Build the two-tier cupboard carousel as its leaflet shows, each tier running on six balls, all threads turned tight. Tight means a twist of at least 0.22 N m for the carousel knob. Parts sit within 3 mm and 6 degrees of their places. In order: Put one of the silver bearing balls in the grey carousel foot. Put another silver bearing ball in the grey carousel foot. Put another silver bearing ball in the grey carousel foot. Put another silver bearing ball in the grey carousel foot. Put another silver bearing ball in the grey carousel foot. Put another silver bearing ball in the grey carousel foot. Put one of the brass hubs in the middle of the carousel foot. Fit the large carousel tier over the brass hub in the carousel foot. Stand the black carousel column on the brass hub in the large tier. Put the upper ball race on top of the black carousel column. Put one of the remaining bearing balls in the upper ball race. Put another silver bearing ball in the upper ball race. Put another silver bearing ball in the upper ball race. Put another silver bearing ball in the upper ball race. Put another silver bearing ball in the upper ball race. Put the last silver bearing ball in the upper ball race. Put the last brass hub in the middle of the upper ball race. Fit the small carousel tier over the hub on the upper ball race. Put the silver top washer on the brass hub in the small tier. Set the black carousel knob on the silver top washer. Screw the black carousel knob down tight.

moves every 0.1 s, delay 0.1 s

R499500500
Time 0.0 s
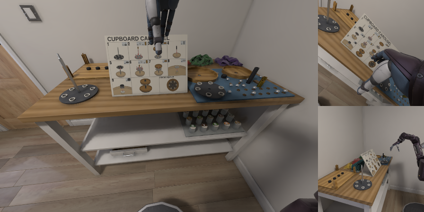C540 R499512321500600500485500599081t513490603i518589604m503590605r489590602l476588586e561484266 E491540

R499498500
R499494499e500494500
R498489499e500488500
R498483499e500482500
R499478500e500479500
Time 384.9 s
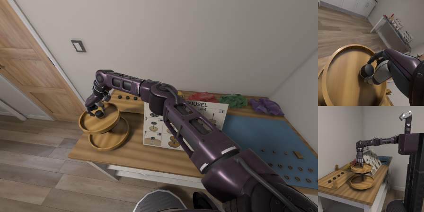C546 R425601338500600500404500473021t503516605i524562606m505537559r492535552l482534547e504558315 E484546

Rt499511500i500489499
Rt508513500i494487498
Rt510513499i492486497
Rt512508500i493490497
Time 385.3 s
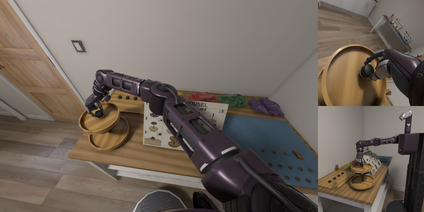C546 R425601338500600500404500473008t497526605i529554606m505537559r492535552l482534547e504558315 E484546

Ri493490497
Rt513508499i492490496
Rt513508498i491490496
Rt514509497i491490496
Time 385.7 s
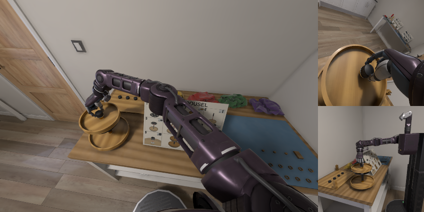C546 R425601338500600500404500473010t500524605i526556606m505537559r492535552l482534547e504558315 E484546

Rt514510497i491489496
Rt513512496i492488496
Rt512513496
Ri498486497
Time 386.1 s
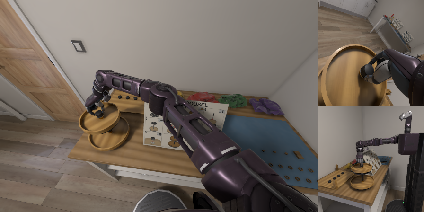C546 R425601338500600500404500473017t510520605i515560606m505537559r492535552l482534547e504558315 E484546

Rt503498500i498502500
Rt502495500i499505500
Rt499495500i500504500
Rt493497500i506502500
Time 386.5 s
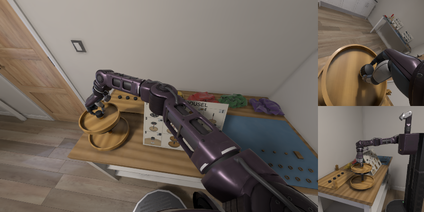C546 R425601338500600500404500473021t515517605i512563605m505537559r492535552l482534547e504558315 E484546

Rt485502500i514498500
Rt482507500i518493500
Rt486509500i512492500
Rt496511500i504490500
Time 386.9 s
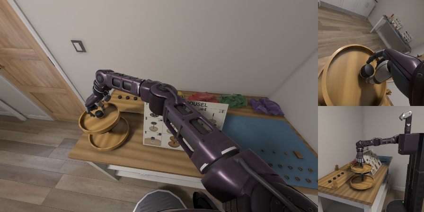C546 R425601338500600500404500473019t499518605i527561606m505537559r492535552l482534547e504558315 E484546

Rt506513500i496488498
Rt510514499i492486496
Rt512509500i493489497
Ri493490497
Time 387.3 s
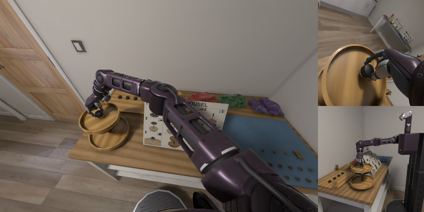C546 R425601338500600500404500473007t498526605i528554606m505537559r492535552l482534547e504558315 E484546

Rt512508499i493490497
Rt513508498i492490496
Rt513509497i491490496
Rt514510497i491489496
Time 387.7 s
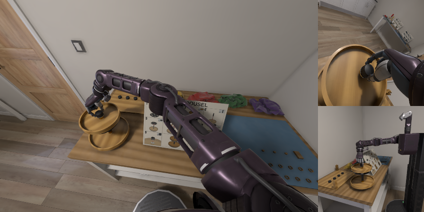C546 R425601338500600500404500473012t502523605i525557606m505537559r492535552l482534547e504558315 E484546

Rt513512496i491489496
Rt512513496
Rt510514496
Rt505499500i497501500
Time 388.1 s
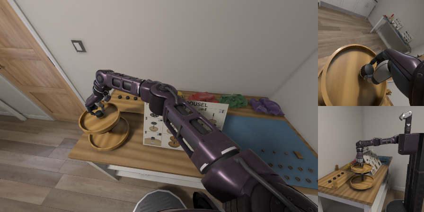C546 R425601338500600500404500473017t511519605i514560605m505537559r492535552l482534547e504558315 E484546

Rt503496500i498503500
Rt502495500i498504500
Rt497497500i503503500
R500500499t489500500i511500500
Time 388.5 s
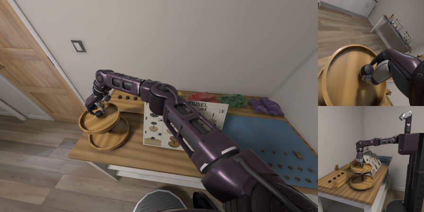C546 R425601338500600500404500473022t515516605i512564606m505537559r492535552l482534547e504558315 E484546

Rt482505500i517495500
Rt483508499i516492500
Rt491510500i508491500
Rt502512500i499489499
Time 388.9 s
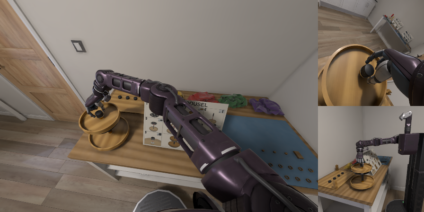C546 R425601338500600500404500473016t497520605i529559606m505537559r492535552l482534547e504558315 E484546

Rt509514500i493486497
Rt512510500i492489497
Rt511508500
Rt511508500i492490497
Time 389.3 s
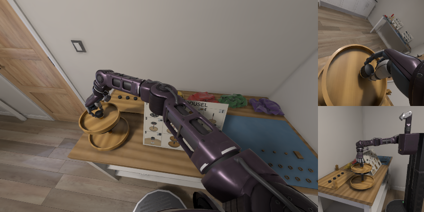C546 R425601338500600500404500473007t498526605i528554606m505537559r492535552l482534547e504558315 E484546

Rt512508498i492490496
Rt513509498i492490496
Rt514510497i492490496
Rt513511496i492489496
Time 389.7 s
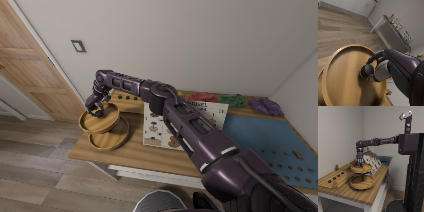C546 R425601338500600500404500473013t503522605i523557606m505537559r492535552l482534547e504558315 E484546

Rt512512496i493488496
Rt511514496i495487496
Rt505500500i495500500
Rt503498500i497503500
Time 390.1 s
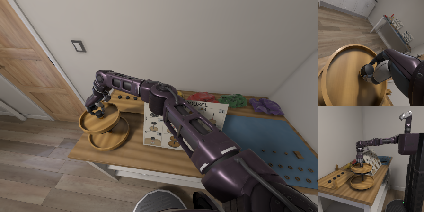C546 R425601338500600500404500473017t513519605i514560605m505537559r492535552l482534547e504558315 E484546

Rt502496500i499505500
Rt499496500i501503500
Rt491498500i508501500
Rt484503500i515497500
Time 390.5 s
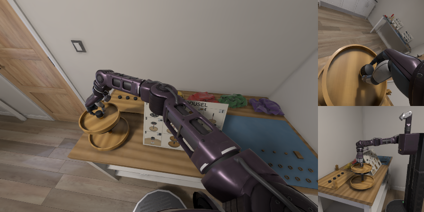C546 R425601338500600500404500473023t514515605i512564606m505537559r492535552l482534547e504558315 E484546

Rt481508500i517493500
Rt488509499i511492500
Rt498511499i502490499
Rt507514500i495487498
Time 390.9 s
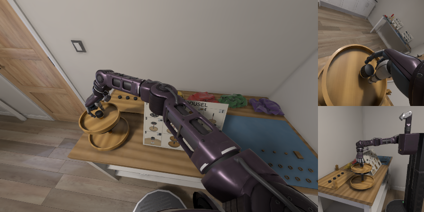C546 R425601338500600500404500473011t496524605i530556606m505537559r492535552l482534547e504558315 E484546

Rt510513499i492486496
Rt511508500i493490497
Rt512508500
Rt513507499i493491497
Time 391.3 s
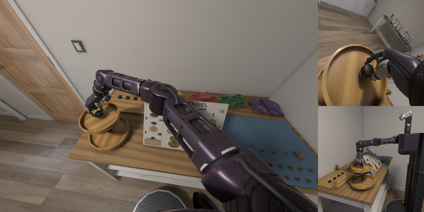C546 R425601338500600500404500473008t498526605i527554606m505537559r492535552l482534547e504558315 E484546

Rt513508498i492490496
Rt513509497i491490496
Rt513510497i491489496
Rt512512496i492488496
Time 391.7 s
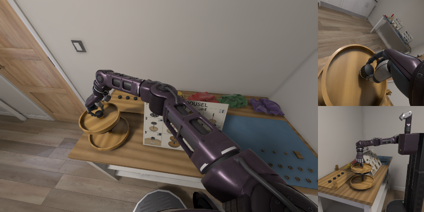C546 R425601338500600500404500473014t505521605i521558606m505537559r492535552l482534547e504558315 E484546

Rt511513496
Rt510514496i497487497
Rt504499500i497502500
Rt503496500i498505500
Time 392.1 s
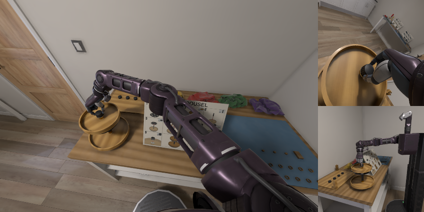C546 R425601338500600500404500473017t514519605i513560606m505537559r492535552l482534547e504558315 E484546

Rt500495500
Rt495497500i505503500
Rt486501500i512499500
Rt482506500i518494500
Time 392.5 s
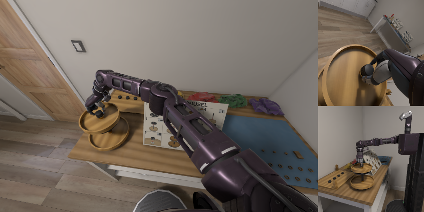C546 R425601338500600500404500473023t512515605i514564606m505537559r492535552l482534547e504558315 E484546

Rt484508499i514492500
Rt494510500i506491500
Rt504513500i497488499
Rt510514500i492486497
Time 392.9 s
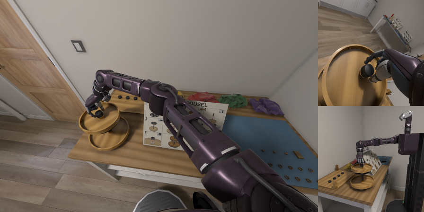C546 R425601338500600500404500473011t496523605i530556606m505537559r492535552l482534547e504558315 E484546

R500500499t512509500i493489497
hold
Rt512508499i493490496
Rt512508498i492490496
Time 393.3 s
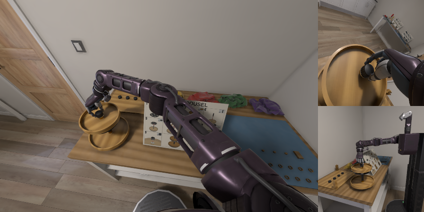C546 R425601338500600500404500473009t500525605i527555606m505537559r492535552l482534547e504558315 E484546

Rt513509497i491490496
Rt513510497i491490496
Rt513511496i492489496
Rt512513496i493488496
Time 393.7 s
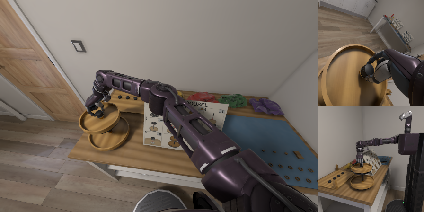C546 R425601338500600500404500473015t506521605i520559606m505537559r492535552l482534547e504558315 E484546

Rt510514496i495487497
Rt505499500i496501500
Rt503497500i498503500
Rt501495500i499504500
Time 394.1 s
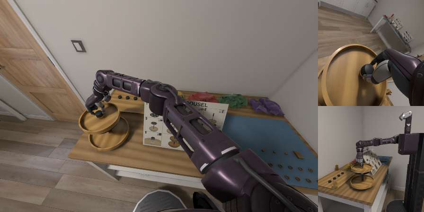C546 R425601338500600500404500473018t514519605i512561606m505537559r492535552l482534547e504558315 E484546

Rt497496500i502503500
Rt489499500i509501500
Rt483504500i516496500
Rt482508499i516493500
